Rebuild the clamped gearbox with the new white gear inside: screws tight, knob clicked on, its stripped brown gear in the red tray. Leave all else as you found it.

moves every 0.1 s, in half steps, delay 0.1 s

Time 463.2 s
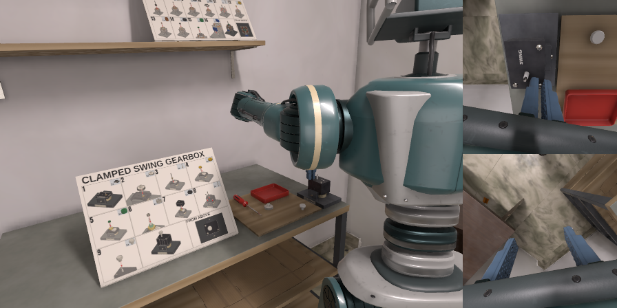C518 R656589478500600500400500504070e713513434 L574611504500600500412500452007e511531471

L500502500500382498500
L500502500500384498500
L500502500500384498500
L500502500500384498500
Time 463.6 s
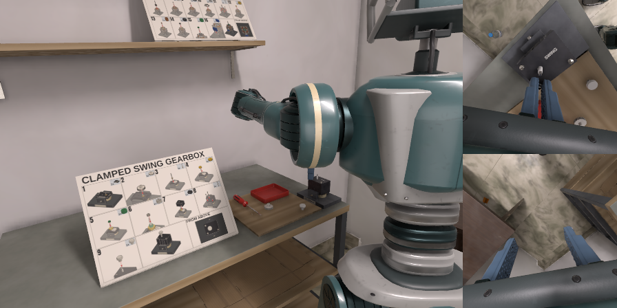C518 R656590478500600500400500504070e713513435 L574611504500600500478500402006e511530471

L500502500500382498500e502490500
L500502500500382500500
L500502500500382500500
L500502500500384498500
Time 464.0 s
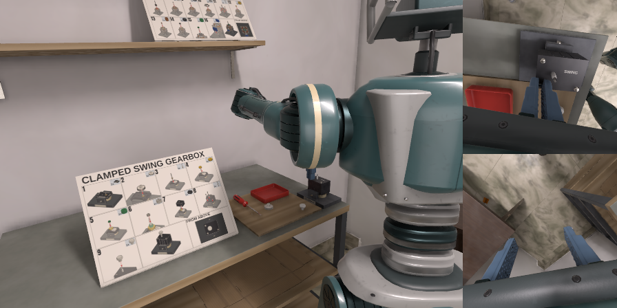C518 R656590478500600500400500504070e713513435 L574611504500600500560500420006e512529471

L500502500500386498500
L500502500500386498500
L500502500500382500500
L500502500500384500500e506492502
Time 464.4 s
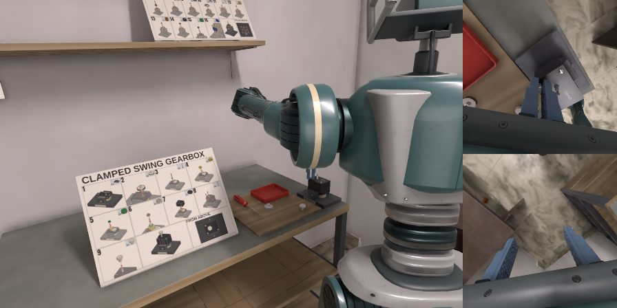C518 R656589478500600500400500504070e713513435 L574611504500600501600500491006e512529471

L500502500500384498500
L500502500500384498500
L500502500500384498500
L500502500500384498500e506492502
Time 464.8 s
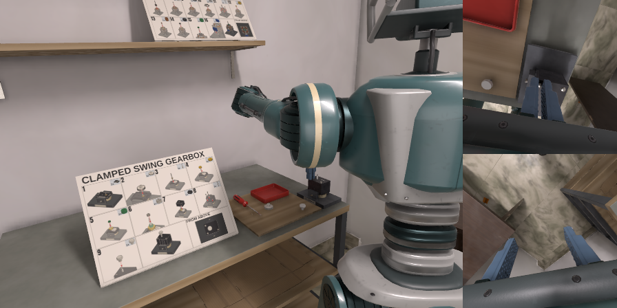C518 R656589478500600500400500504070e713513435 L574611504500600501580499561006e512528471

L500502500500384498500
L500500500500382498500
L500500500500390498500
L500502500498430500500
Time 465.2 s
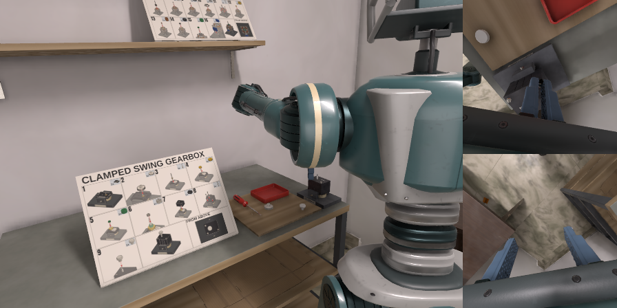C518 R656590479500600500400500504070e713513435 L574611504500600501497499600006e513526471

L500502500498480500507
L500502500500544500500
L500500500500590500500e500500500
L500500500500612502500
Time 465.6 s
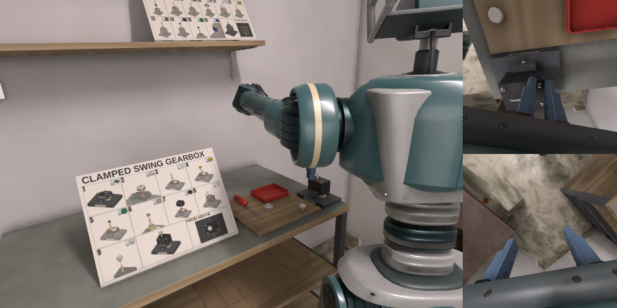C518 R656590479500600500400500504070e713513435 L574611504500600500489500599013e513526471

L500500502500616502500
L500500500500616502500
L498500500500616502500
L500500500500616500500
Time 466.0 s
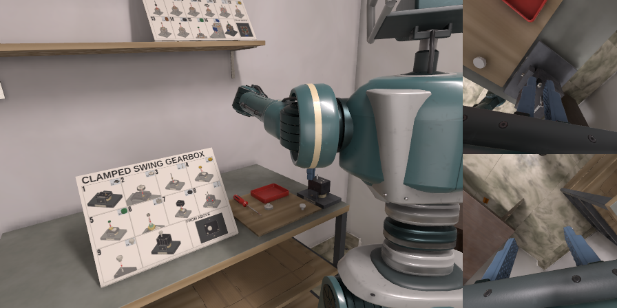C518 R656590479500600500400500504070e713513435 L574611504500600500566500575013e513527471

L500500500500618500500
L500500500500618500500e500498500
L500500500500616502500
L500500500502616502500
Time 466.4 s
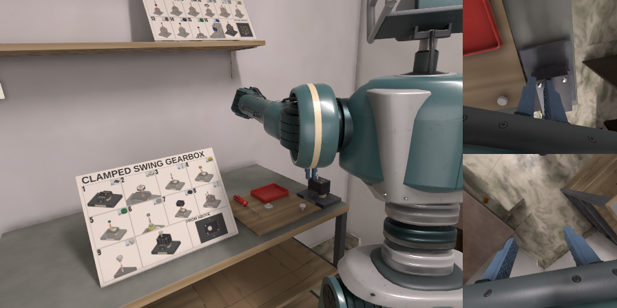C518 R656589479500600500400500504070e713513435 L574611504500600500600500500014e512528471

L500502500500618500500
L500502500500616500500
L500500500500618502500
L500500500500618502500
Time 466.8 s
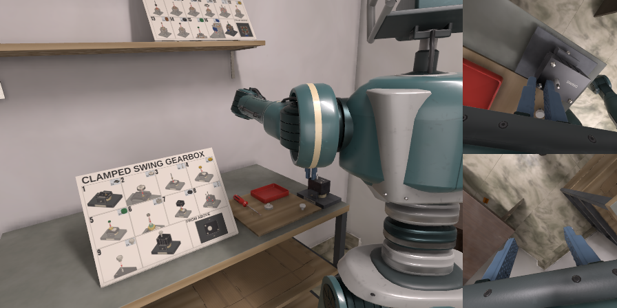C518 R656590479500600500400500504070e713513435 L574611504501600500566500425014e511529471

L500502500500614502500
L500500500500616502500e500500500
L498500500500618502500
L498502500500616500500
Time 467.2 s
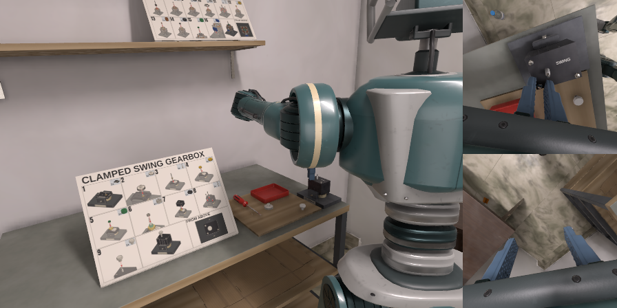C518 R656589479500600500400500504070e713513435 L574611504500600500477500403014e511530471

L500502500500616500500
L500500500500616502500e500500500
L498500500500616502500
L500500500500616502500
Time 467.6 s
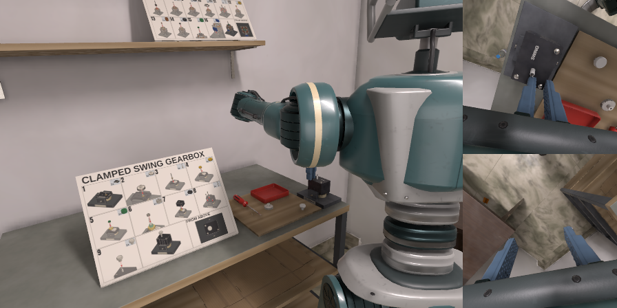C518 R656589478500600500400500504070e713512435 L574611504500600500417501444013e511531471

L500500500500616502500
L500500500500618502500
L500502500500616502500
L500502500500618502500e502498500
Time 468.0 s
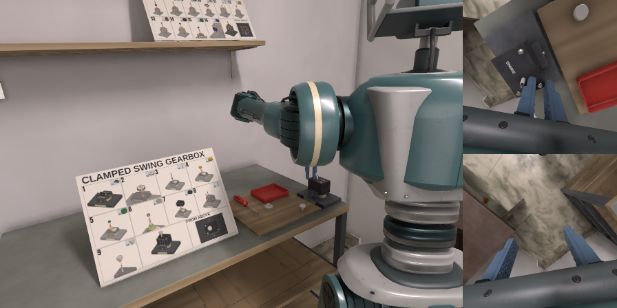C518 R656590479500600500400500504070e713512435 L574611504500600501403500524013e511532471

L500502500500608502500
L498502500500570502500
hold
L498502500500504500500
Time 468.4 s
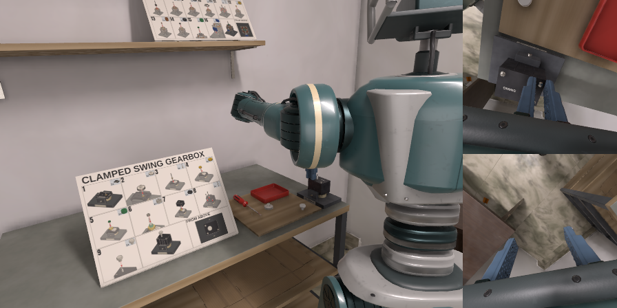C518 R656589478500600500400500504070e713513435 L574611504500600501444499583014e511532471

hold
hold
L498500500500454500493
L498500500500408498500
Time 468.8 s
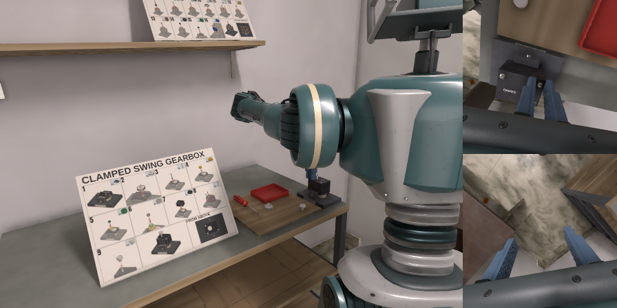C518 R656590478500600500400500504070e713513435 L574611504500600501435499576012e511532471

L502502500500386498500e502492500
L500502502500384498500
L500500502500384498500
L500500502500386498500
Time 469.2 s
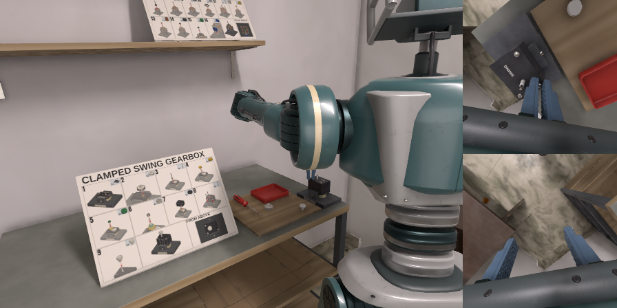C518 R656590478500600500400500504070e713513434 L574611504500600500400500504007e511531471

L500500502500388500500
L500502502500386500500
L500502502500386498500
L500502502500384498500e500496500
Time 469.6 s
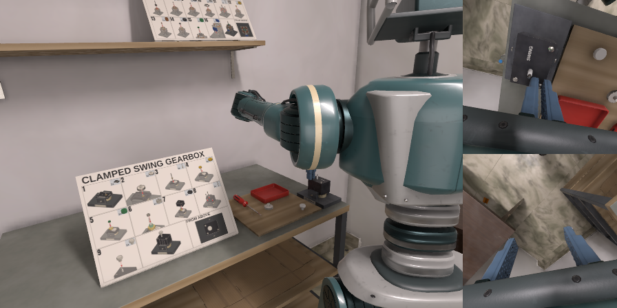C518 R656589478500600500400500504070e713513434 L574611504500600500430500429007e511531471

L500502502500386498500
L500502500502386500500
L500502500502386500500
L500502500500386498500e502490500
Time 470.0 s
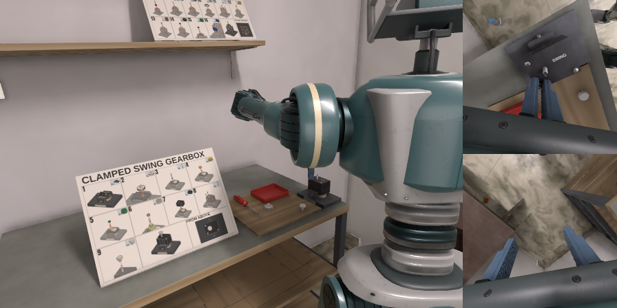C518 R656590478500600500400500504070e713513435 L574611504500600501494501400007e511530471

L500502500500386498500
L500502500500386498500
L500502500500386500500
L500502500500386498500
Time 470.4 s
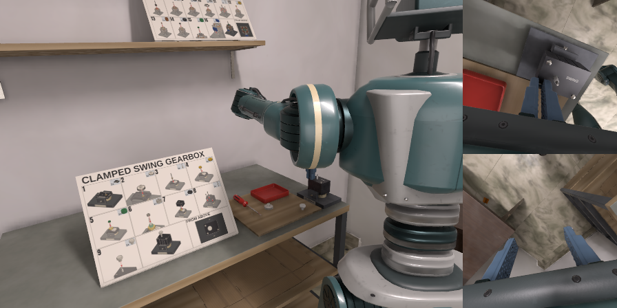C518 R656589478500600500400500504070e713513435 L574611504500600501577500436007e512529471

L500502500500384498500
L500500500500384498500
L500500500500386500500e506490502
L500498500500388500500
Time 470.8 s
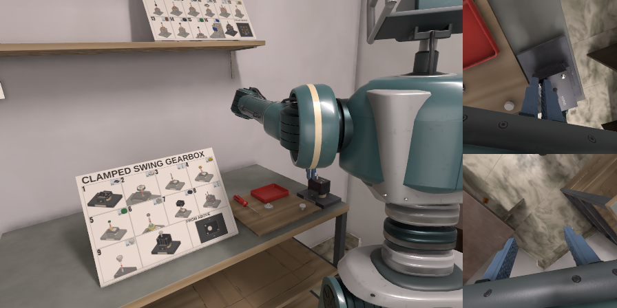C518 R656589479500600500400500504070e713513435 L574611504500600501599500514007e512528471

L500498500500388498500
L500498500500384498500
L500498500500386498500e502492500
L502496500500394498500
